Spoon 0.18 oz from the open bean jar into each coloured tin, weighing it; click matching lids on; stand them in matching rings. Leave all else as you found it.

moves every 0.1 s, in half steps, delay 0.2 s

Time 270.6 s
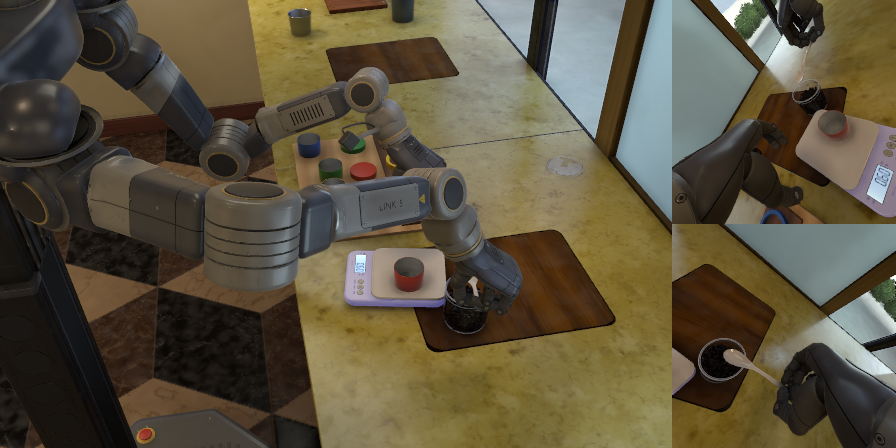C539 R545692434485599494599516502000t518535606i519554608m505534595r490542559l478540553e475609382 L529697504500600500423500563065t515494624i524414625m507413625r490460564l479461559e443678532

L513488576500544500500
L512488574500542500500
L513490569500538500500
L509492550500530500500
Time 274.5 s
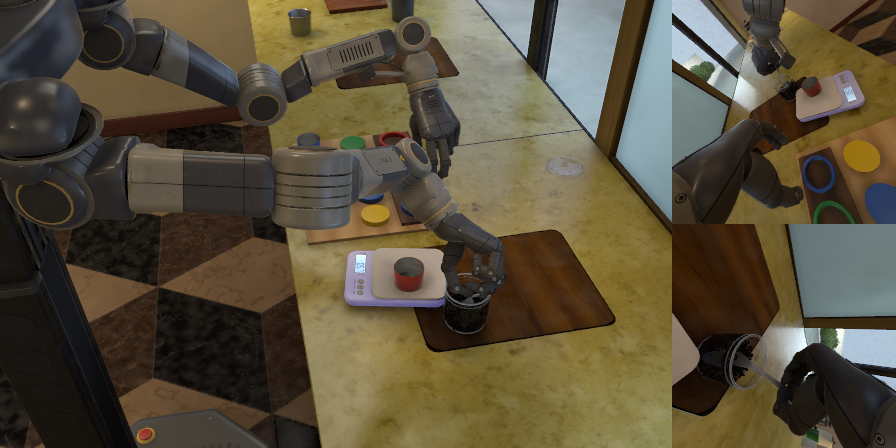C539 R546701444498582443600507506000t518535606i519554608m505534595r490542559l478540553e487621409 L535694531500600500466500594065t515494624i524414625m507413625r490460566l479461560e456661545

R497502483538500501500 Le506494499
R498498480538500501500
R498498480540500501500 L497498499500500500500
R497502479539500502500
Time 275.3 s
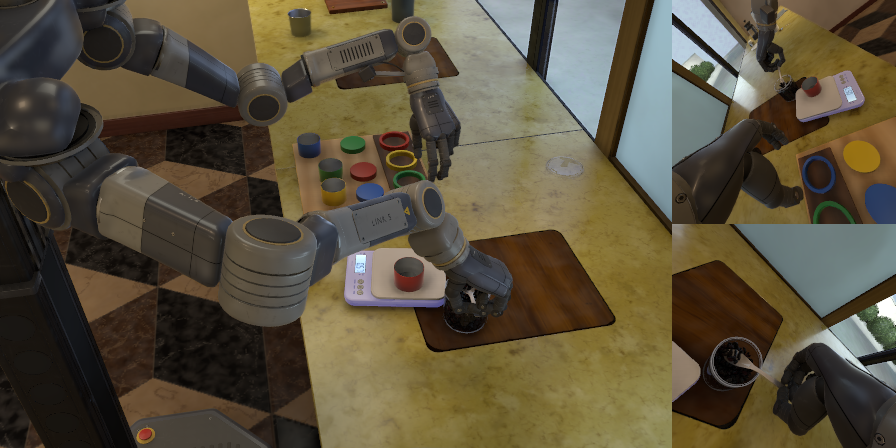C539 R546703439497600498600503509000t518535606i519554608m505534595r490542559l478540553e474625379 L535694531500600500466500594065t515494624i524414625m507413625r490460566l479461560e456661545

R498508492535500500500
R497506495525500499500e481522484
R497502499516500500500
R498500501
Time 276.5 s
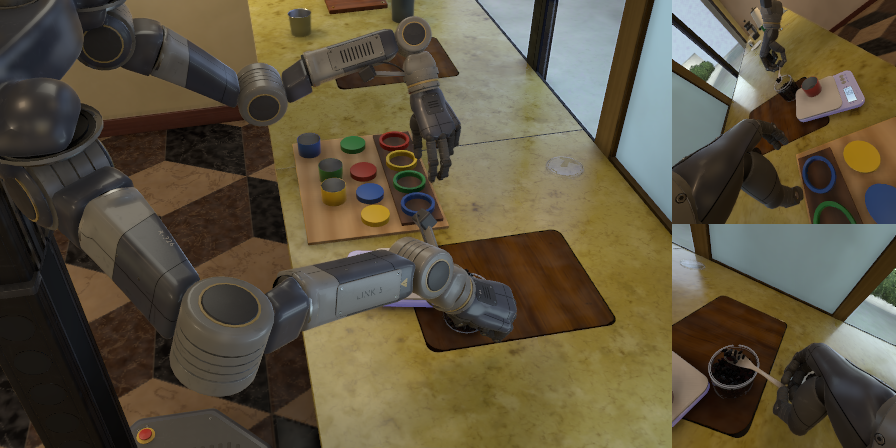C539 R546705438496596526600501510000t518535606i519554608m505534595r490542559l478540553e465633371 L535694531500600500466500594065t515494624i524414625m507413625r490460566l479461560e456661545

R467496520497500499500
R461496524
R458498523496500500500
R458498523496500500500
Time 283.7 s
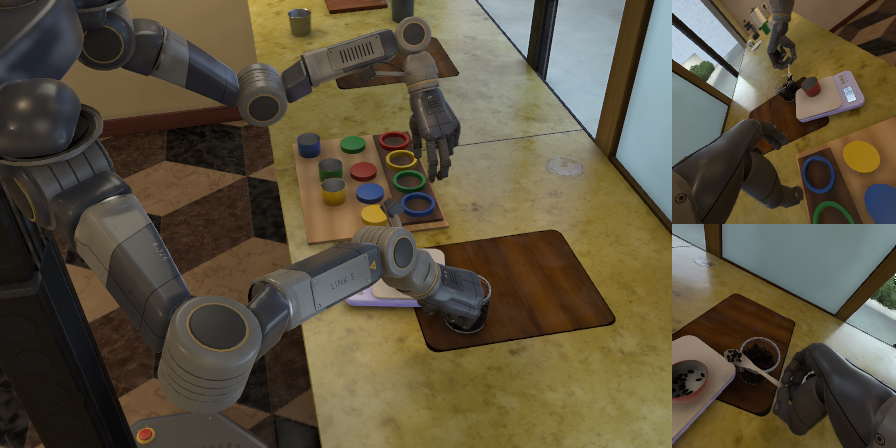C539 R534705445498597522600500510000t518535606i519554608m505534595r490542559l478540553e462637368 L535694531500600500466500594065t515494624i524414625m507413625r490460566l479461560e456661545

R461496521493500500500
R466494518488500500500
R477490516479500501500
R487484513472500500500
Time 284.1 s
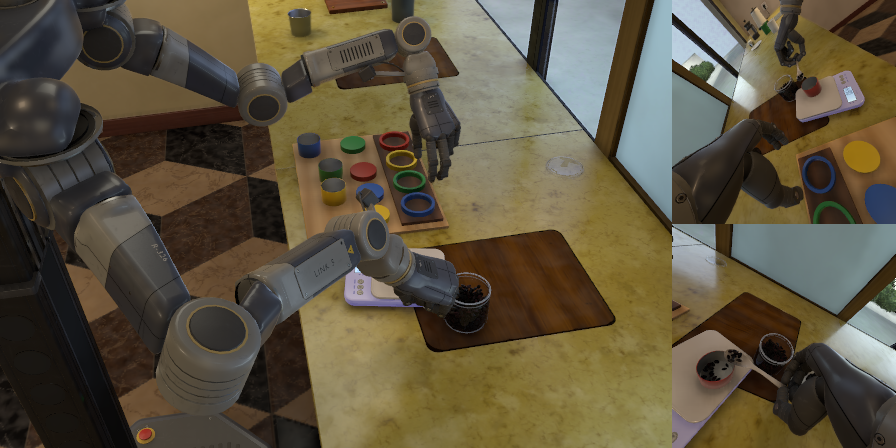C539 R525704449498599516599500510000t518535606i519554608m505534595r490542559l478540553e462638369 L535694531500600500466500594065t515494624i524414625m507413625r490460566l479461560e456661545

R493482511467500499500
R497482511462500499500e556462558
R499480514460500499500e557460568
R499478517460500499500e554464577
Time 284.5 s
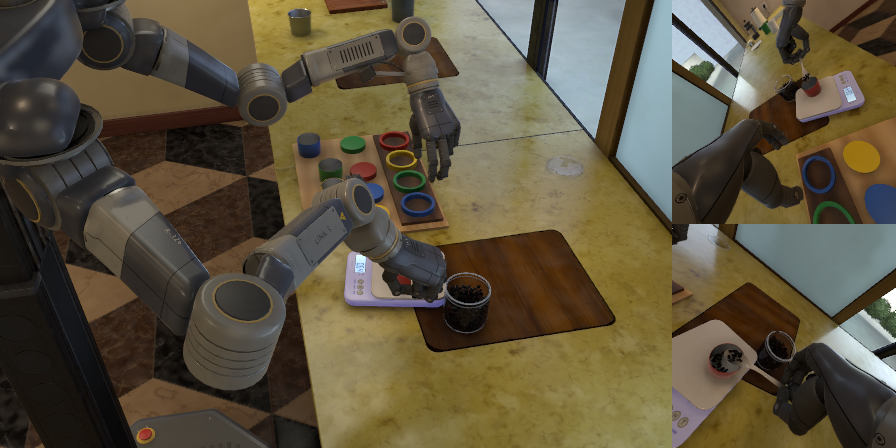C539 R523700451498600492599502510000t518535606i519554608m505534595r490542559l478540553e473632379 L535694531500600500466500594065t515494624i524414625m507413625r490460566l479461560e456661545

R498474520458500500500
R496470524453500500500
R496472528451500499500
R498472532451500499500
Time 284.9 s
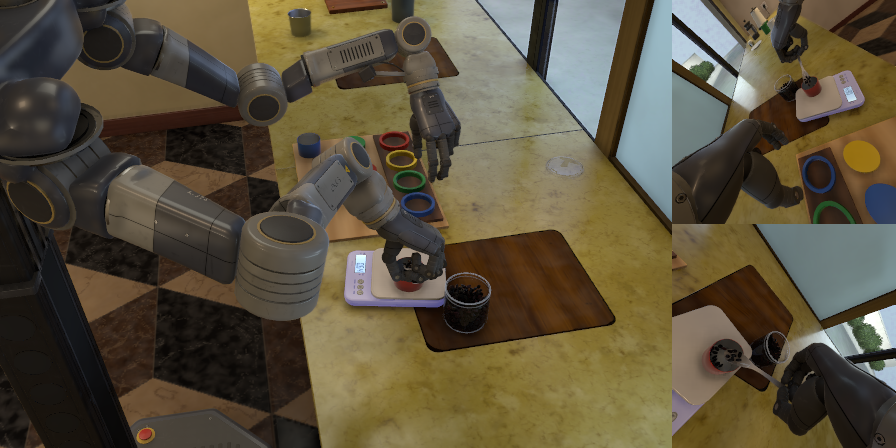C539 R524696453499593464600505509000t518535606i519554608m505534595r490542559l478540553e483624397 L535694531500600500466500594065t515494624i524414625m507413625r490460566l479461560e456661545

R497476534451500499500e520482619
R496480535451500499500
R496482533457500498500
R497486525467498499500
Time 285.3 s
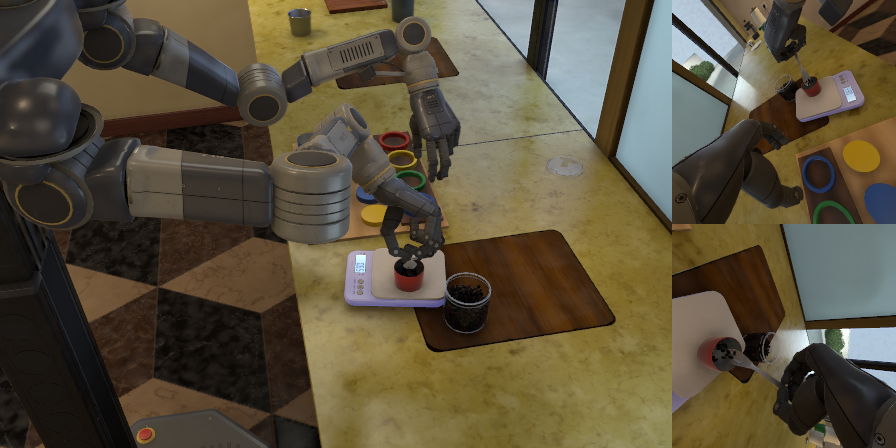C539 R523690459499573432600507506000t518535606i519554608m505534595r490542559l478540553e488621423 L535694531500600500466500594065t515494624i524414625m507413625r490460566l479461560e457662545

R498484515478498499500
R498478504490500499500
R505468492495500499500
R515462482
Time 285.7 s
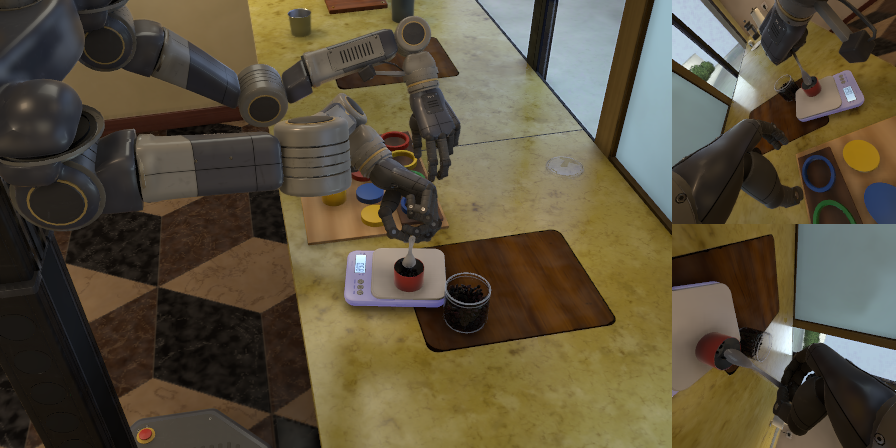C539 R523685464500556417600508505000t518535606i519554608m505534595r490542559l478540553e487621434 L535694531500600500466500594065t515494624i524414625m507413625r490460566l479461560e457661545

R530472468498500501500e503478477
R542486458e503486475
R552496450e503492470
R556502445499500498500e502500468
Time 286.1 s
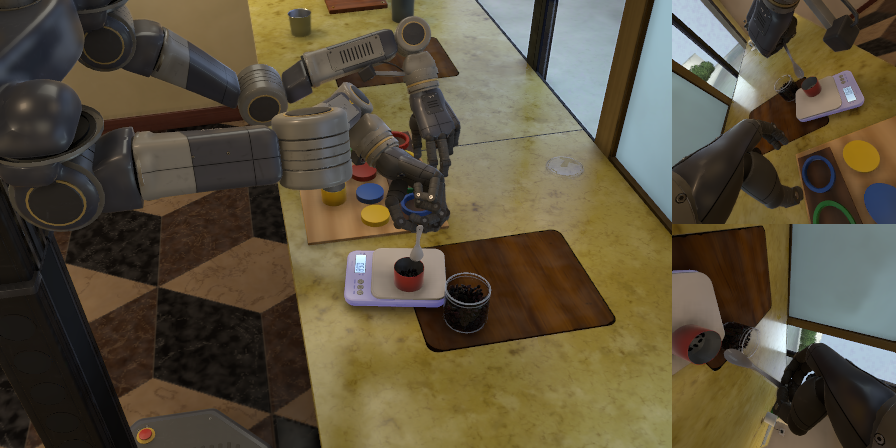C539 R528679459500554416600508505000t518535606i519554608m505534595r490542559l478540553e488617429 L535694531500600500466500594065t515494624i524414625m507413625r490460566l479461560e456661545

R556504445e501502471
R552506450e501502478
R537518464
R523534479498500501500
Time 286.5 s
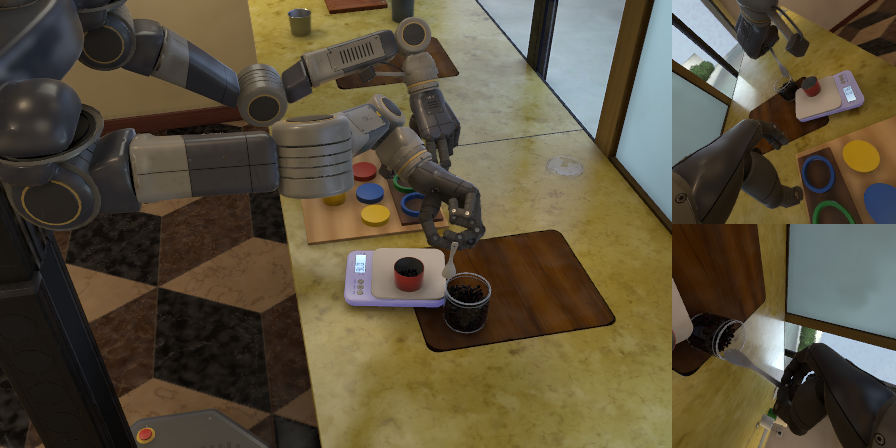C539 R541679448500554416600508505000t518535606i519554608m505534595r490542559l478540553e488616423 L535694531500600500466500594065t515494624i524414625m507413625r490460566l479461560e456661545

R510546494
R502550503502498499500
R497546507508498498500
R497540502513500499500
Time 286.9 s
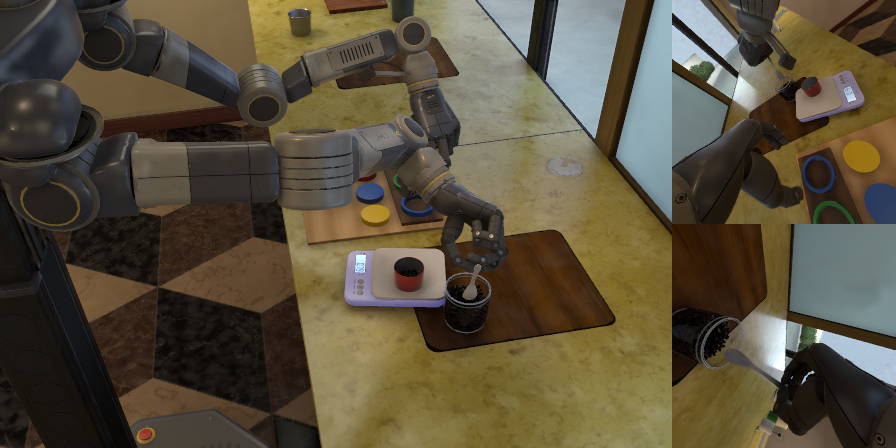C539 R546688444499553415600508504000t518535606i519554608m505534595r490542559l478540553e488623424 L535694531500600500466500594065t515494624i524414625m507413625r490460566l479461560e456661545

R498532497523500500500
R499528494532500499500e499502459
R496524493538500501500
R496520493538500501500
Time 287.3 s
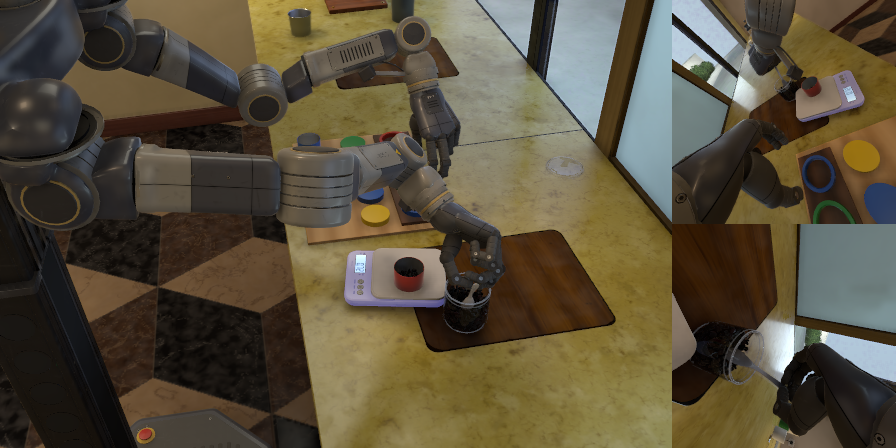C539 R546697445500564423600507506000t518535606i519554608m505534595r490542559l478540553e488625418 L535694531500600500466500594065t515494624i524414625m507413625r490460566l479461560e456661545

R498514492538500501500
R499506491538500501500
R499502487538500501500e481500430
R497498483538500501500e477502430
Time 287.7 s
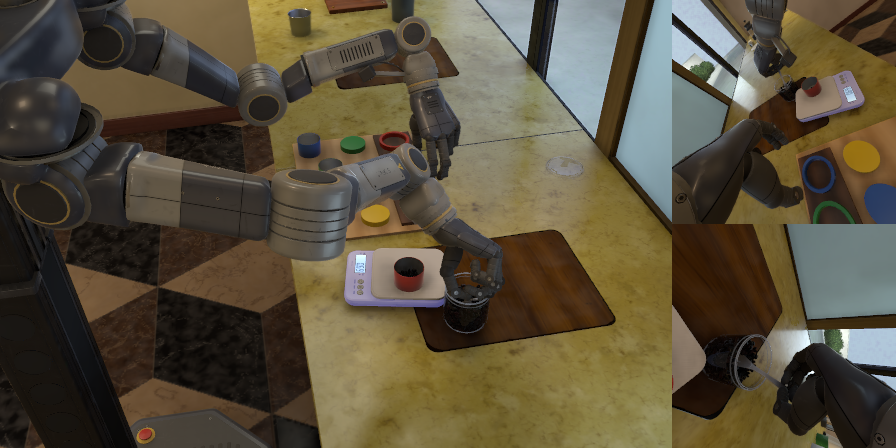C539 R546702444499583445600506508000t518535606i519554608m505534595r490542559l478540553e485626404 L535694531500600500466500594065t515494624i524414625m507413625r490460566l479461560e456661545

R498496480538500501500e471506429
R498498478539500500500
R497502479539500500500
R498502480538500501500
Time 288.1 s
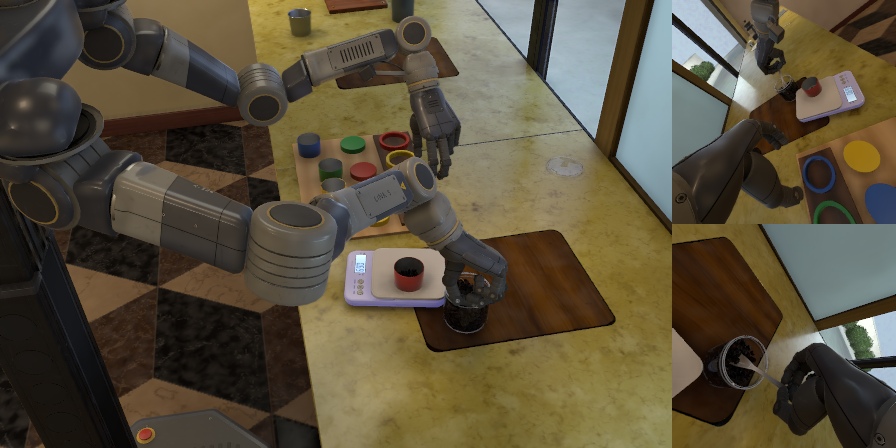C539 R546702441499597475600503509000t518535606i519554608m505534595r490542559l478540553e479627388 L535694531500600500466500594065t515494624i524414625m507413625r490460566l479461560e456661545

R499504482538500501500
R499508487538500501500e460528456
R497508490536500502500e467524468
R498508492533500501500
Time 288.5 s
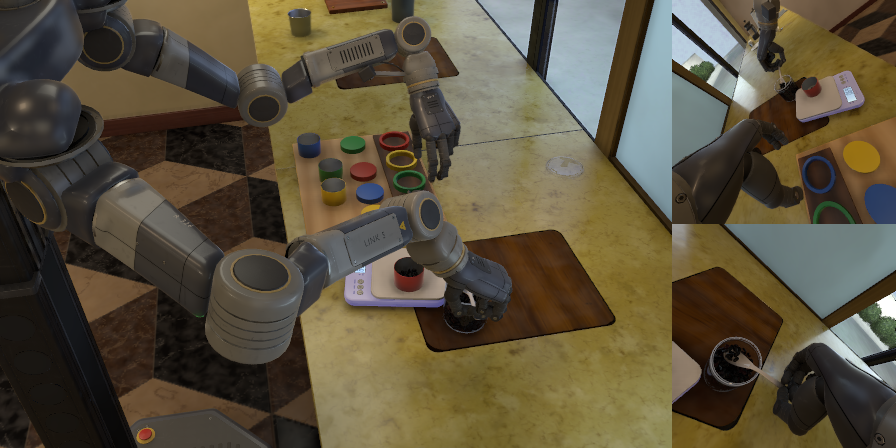C539 R546703439499600500600501510000t518535606i519554608m505534595r490542559l478540553e470633375 L535694531500600500466500594065t515494624i524414625m507413625r490460566l479461560e456661545

R498506497525500499500
R499502498516500500500
R497500499
R497500499503500501500
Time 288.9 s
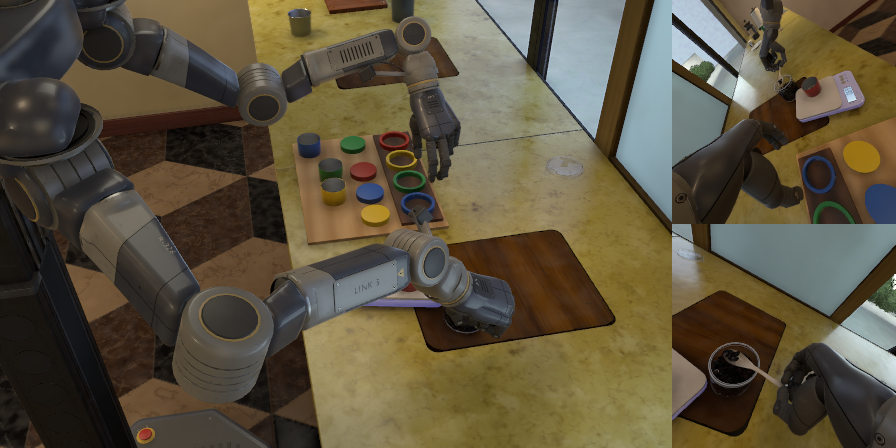C539 R546705438498597523599500510000t518535606i519554608m505534595r490542559l478540553e464638371 L535694531500600500466500594065t515494624i524414625m507413625r490460566l479461560e456661545

hold
hold
R497498502
hold
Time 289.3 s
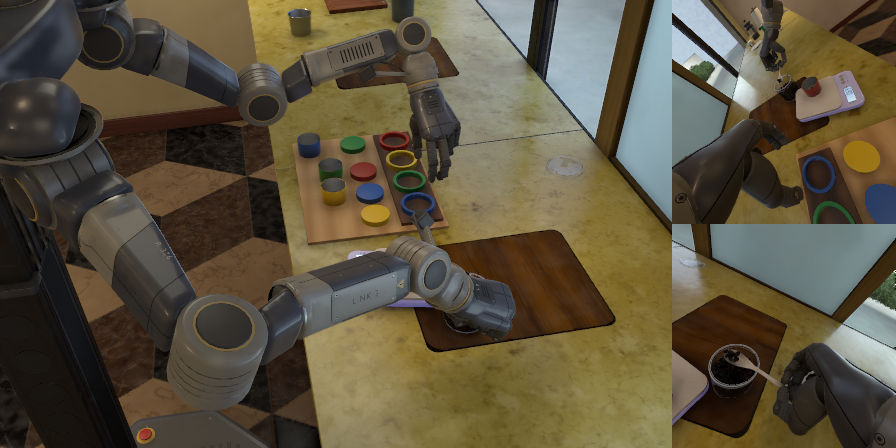C539 R546705438498597525599500510000t518535606i519554608m505534595r490542559l478540553e463639371 L535694531500600500466500594065t515494624i524414625m507413625r490460566l479461560e456661545

hold
hold
hold
hold
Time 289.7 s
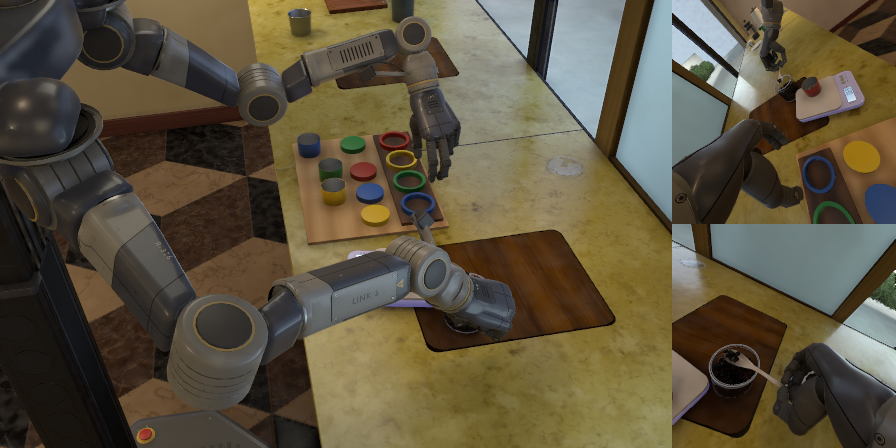C539 R546705438498597525599500510000t518535606i519554608m505534595r490542559l478540553e463639371 L535694531500600500466500594065t515494624i524414625m507413625r490460566l479461560e456661545

R490498503499500498500
R484498508
R473498514
R465496519497500499500
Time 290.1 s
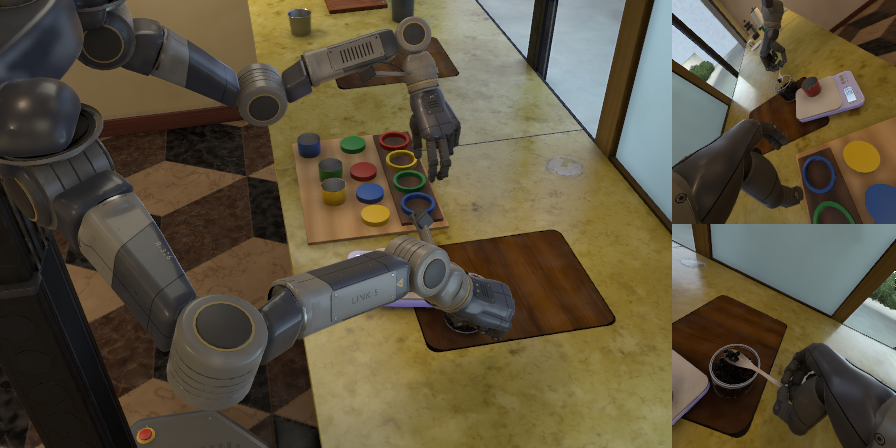C539 R545705438498597524599499510000t518535606i519554608m505534595r490542559l478540553e463639370 L535694531500600500466500594065t515494624i524414625m507413625r490460566l479461560e456661545

R460496522
R458498523497500499500e496504498
R458498523e496504498
R460496522497502499500e496510500
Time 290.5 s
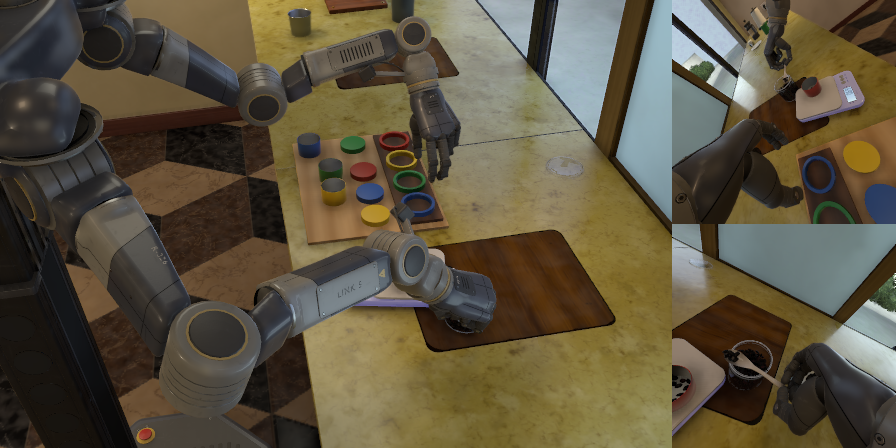C539 R537705443499597522599499510000t518535606i519554608m505534595r490542559l478540553e461640369 L535694531500600500466500594065t515494624i524414625m507413625r490460566l479461560e456661545

R458496523e496510500
R458496523497500499500e498508501
R463496520493500500500e506502506
R469494519487500498500
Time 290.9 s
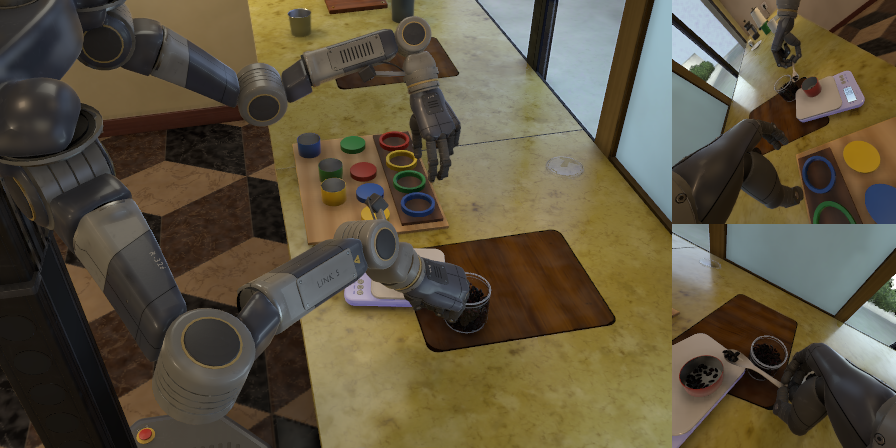C539 R529704447500598521600498509000t518535606i519554608m505534595r490542559l478540553e459642368 L535694531500600500466500594065t515494624i524414625m507413625r490460566l479461560e456661545

R479488515478498499500
R488484512469500500500
R496480512465500500500
R497480514462500499500
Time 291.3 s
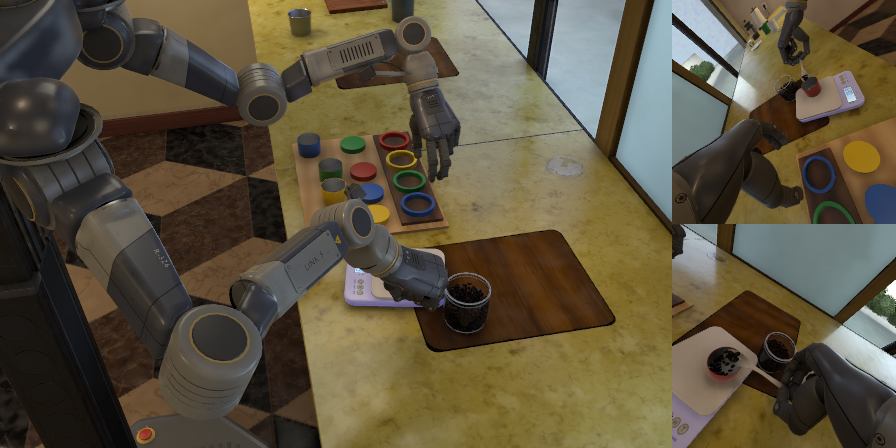C539 R524702450501600505600499509000t518535606i519554608m505534595r490542559l478540553e465640373 L535694531500600500466500594065t515494624i524414625m507413625r490460566l479461560e456661545

R498480515461500500500e559462567
R497478518458500500500e558460577
R496474521455500499500e555464591
R497470525452500498500e548470599
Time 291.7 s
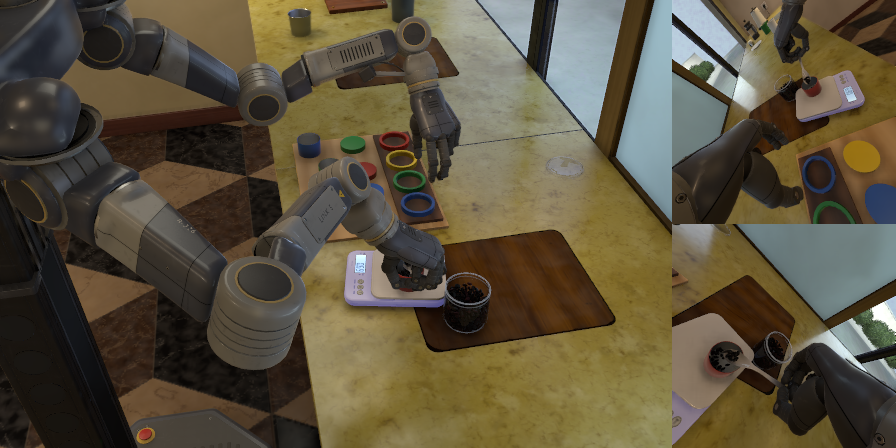C539 R524698452501598479600501510000t518535606i519554608m505534595r490542559l478540553e478632387 L535694531500600500466500594065t515494624i524414625m507413625r490460566l479461560e456661545

R499470529451500499500e541472611
R496472533451500499500e530478612
R496476535451500499500e520484619
R497480534452500498500
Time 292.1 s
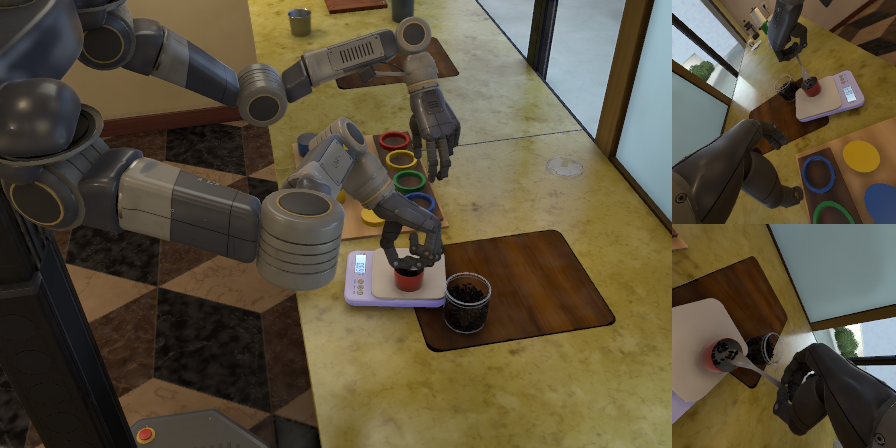C539 R523691457501581442600504508000t518535606i519554608m505534595r490542559l478540553e487625410 L535694531500600500466500594065t515494624i524414625m507413625r490460566l479461560e456661545

R498486532460500499500
R498488524469500500500
R496482512481498500500
R497472499492498498500
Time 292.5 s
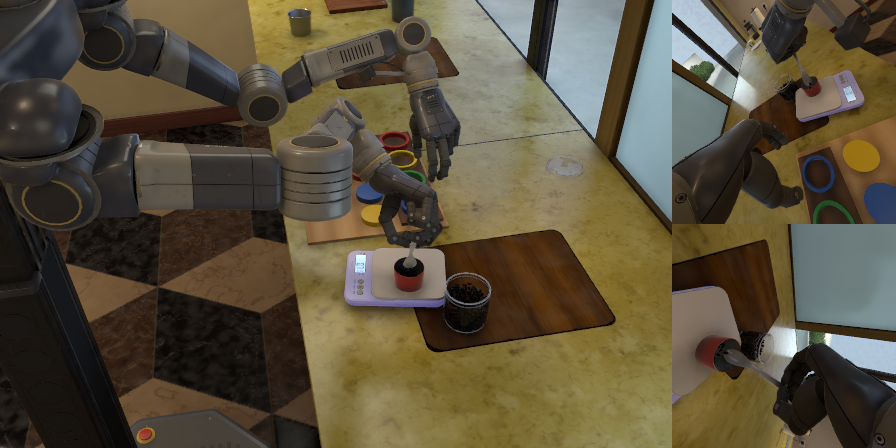C539 R523687463502561421600506507000t518535606i519554608m505534595r490542559l478540553e487625431 L535694531500600500466500594065t515494624i524414625m507413625r490460566l479461560e456661545

R508466486497500499500
R521464476498500501500
R535476465
R549490454499500498500e503482470
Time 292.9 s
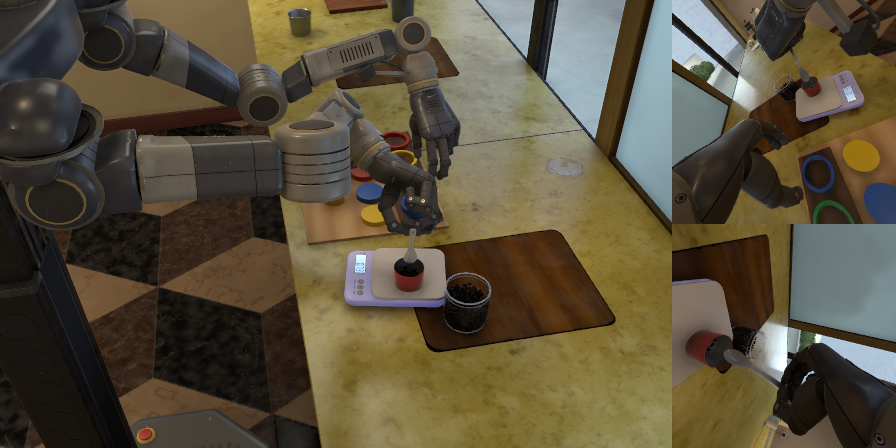C539 R525681462502555417600506507000t518535606i519554608m505534595r490542559l478540553e488621430 L535694531500600500466500594065t515494624i524414625m507413625r490460566l479461560e456661545

R556498445
R556500445497500499500
R552506450
R546512456
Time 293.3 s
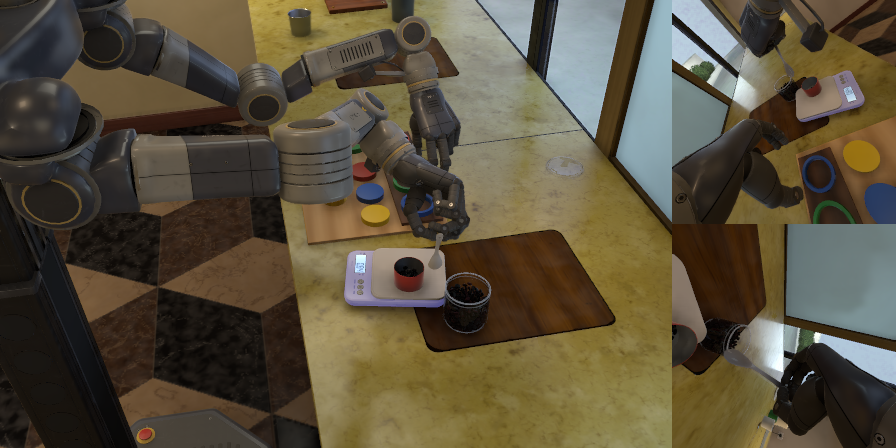C539 R538679451502554416600506506000t518535606i519554608m505534595r490542559l478540553e488619423 L535694531500600500466500594065t515494624i524414625m507413625r490460566l479461560e456661545

R533526469
R517542482
R506546494506500499500e498526501
R499542498513500499500e499520494
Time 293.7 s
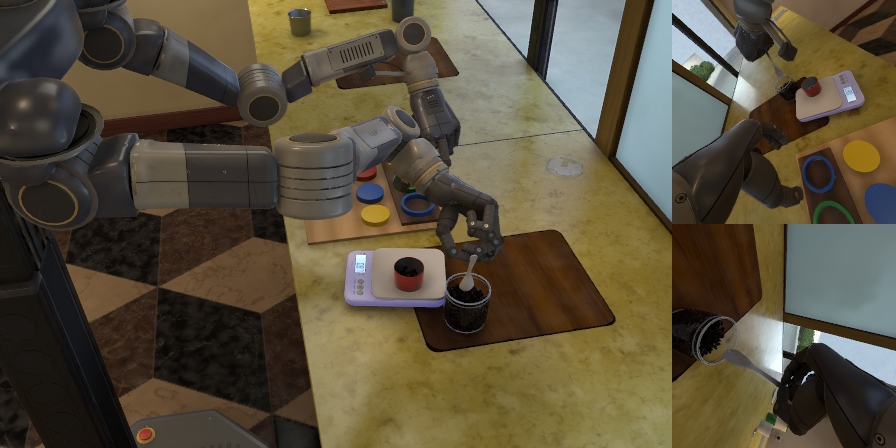C539 R545683444502554416600506506000t518535606i519554608m505534595r490542559l478540553e488622420 L535694531500600500466500594065t515494624i524414625m507413625r490460566l479461560e456661545

R497534495522500501500e497512476
R497528490531498500500e495506454
R497522488537500499500
R498522489539500500500
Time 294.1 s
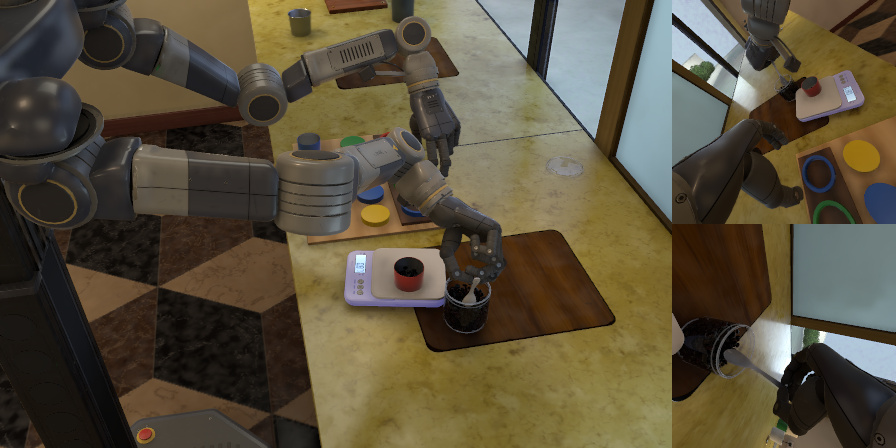C539 R546693444502564423600506507000t518535606i519554608m505534595r490542559l478540553e487625414 L535694531500600500466500594065t515494624i524414625m507413625r490460566l479461560e456661545

R499522494540500501500
R497522495538500501500
R497518495538500501500
R499512494538500501500e478510443
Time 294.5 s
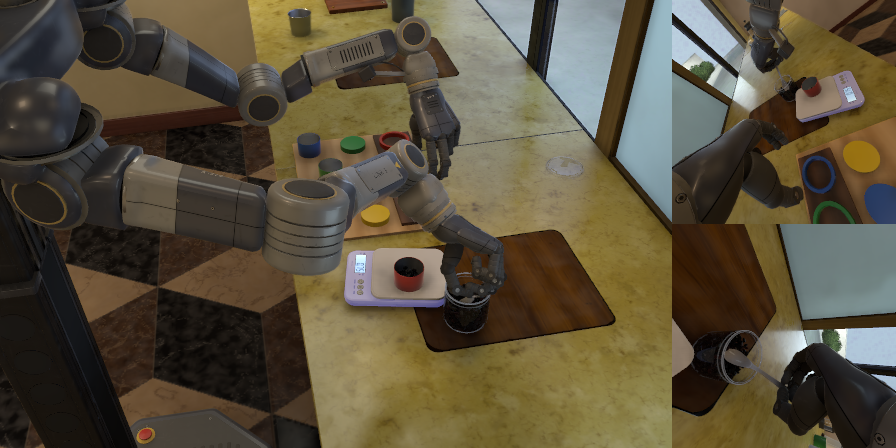C539 R546700442501585448600503509000t518535606i519554608m505534595r490542559l478540553e484628400 L535694531500600500466500594065t515494624i524414625m507413625r490460566l479461560e456661545

R497508488538500501500
R497502483539500500500
R498502480539500500500
R499502479538500501500
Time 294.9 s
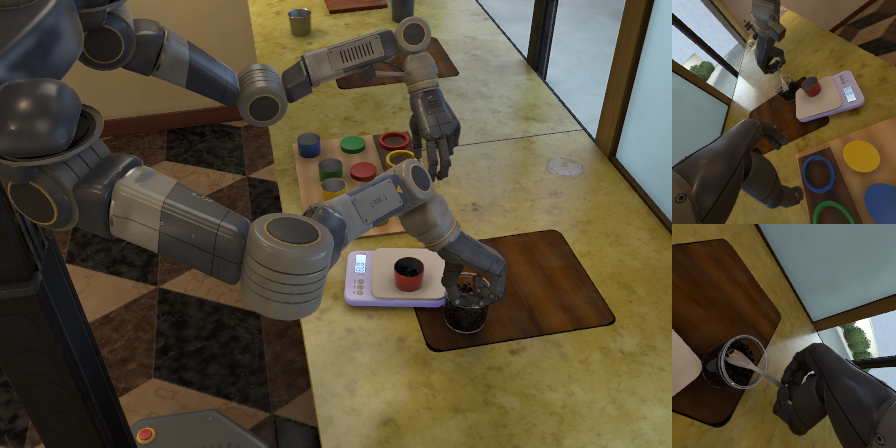C539 R546702441501597475600501509000t518535606i519554608m505534595r490542559l478540553e478631386 L535694531500600500466500594065t515494624i524414625m507413625r490460566l479461560e456661545

R499506482538498501500
R498508485538500501500e459526459
R497508490538500501500e465524470
R498508492533500501500
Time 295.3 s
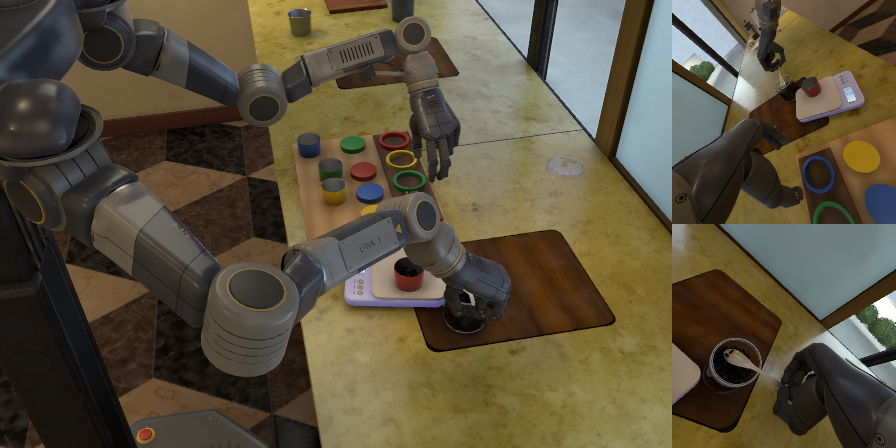C539 R546703439501600501600499510000t518535606i519554608m505534595r490542559l478540553e468637375 L535694531500600500466500594065t515494624i524414625m507413625r490460566l479461560e456661545

R499506494526500501500
R497504499516500500500
R497500502507500500500
R498498501
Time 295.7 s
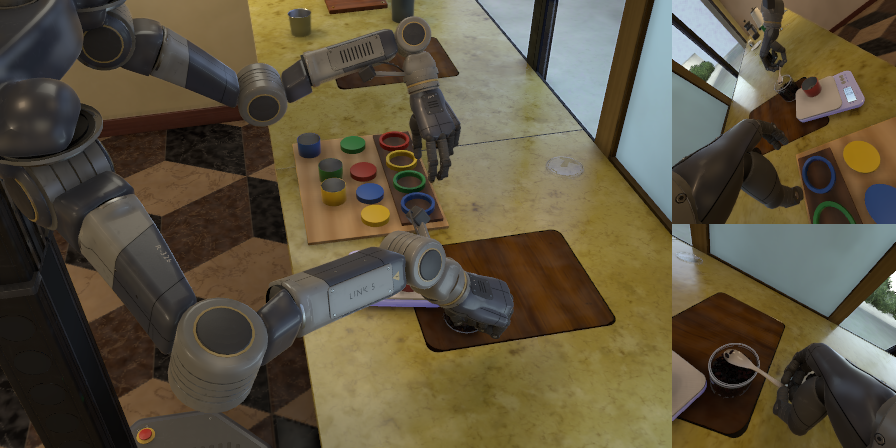C539 R546705438500597523600498509000t518535606i519554608m505534595r490542559l478540553e462642370 L535694531500600500466500594065t515494624i524414625m507413625r490460566l479461560e456661545

hold
hold
hold
hold
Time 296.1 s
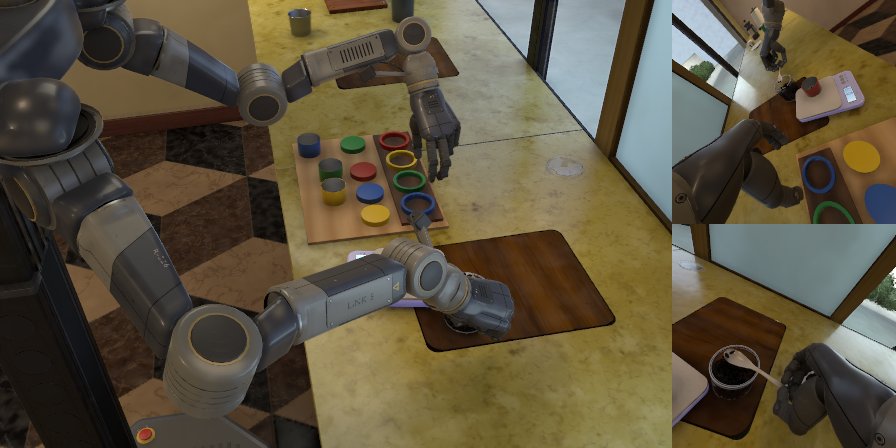C539 R546705438500597525600498509000t518535606i519554608m505534595r490542559l478540553e462642370 L535694531500600500466500594065t515494624i524414625m507413625r490460566l479461560e456661545

R490498503
R484498508499500498500
R473498514
R465496519497500499500
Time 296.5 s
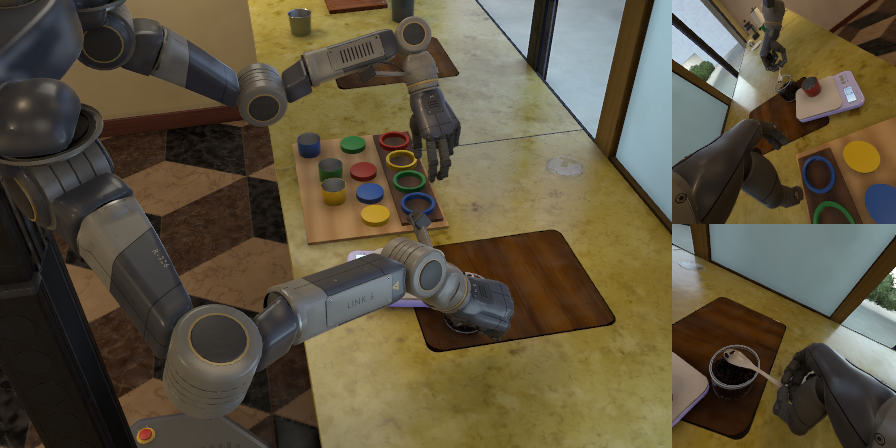C539 R545705438500597525600498509000t518535606i519554608m505534595r490542559l478540553e461643370 L535694531500600500466500594065t515494624i524414625m507413625r490460566l479461560e456661545

R460496522
R458498523497500499500
R458498523497500499500e497504499
R459496525497500499500
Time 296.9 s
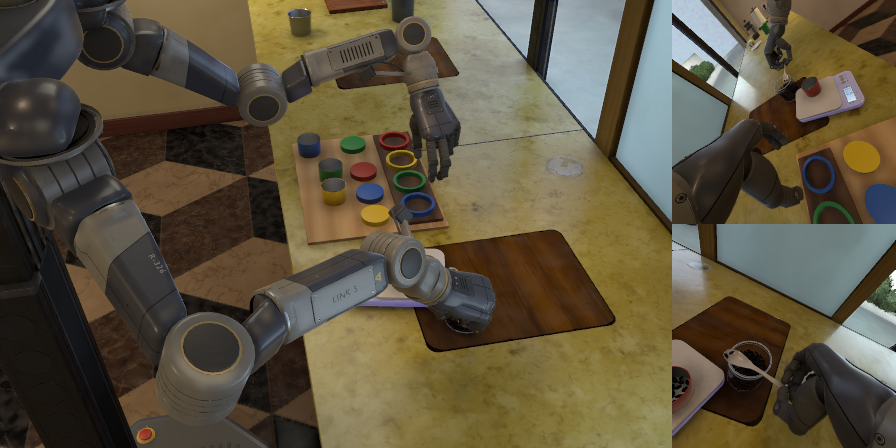C539 R537705443501597523600497509000t518535606i519554608m505534595r490542559l478540553e458645369 L535694531500600500466500594065t515494624i524414625m507413625r490460566l479461560e456661545

R458496523496500500500
R458498523496500500500
R463496520493500500500
R468492517487500498500
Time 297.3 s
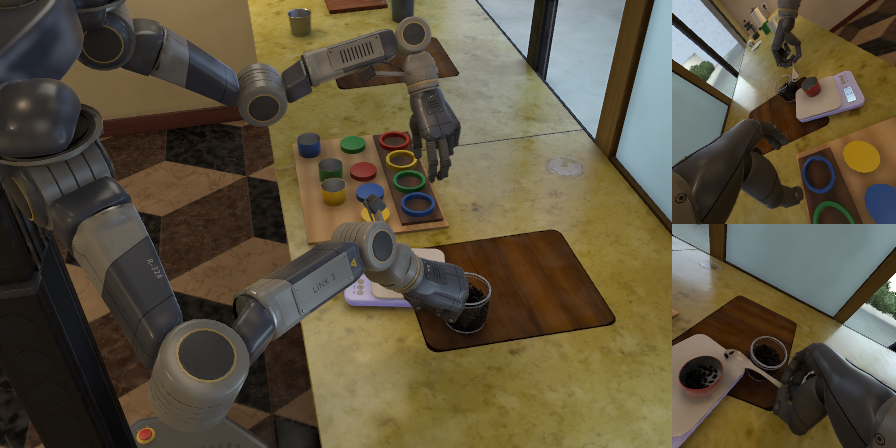C539 R528704448501598521600497509000t518535606i519554608m505534595r490542559l478540553e457647369 L535694531500600500466500594065t515494624i524414625m507413625r490460566l479461560e456661545

R479488515478498499500
R489484513469498500500e553466534
R496482512465500500500
R497482514462500499500
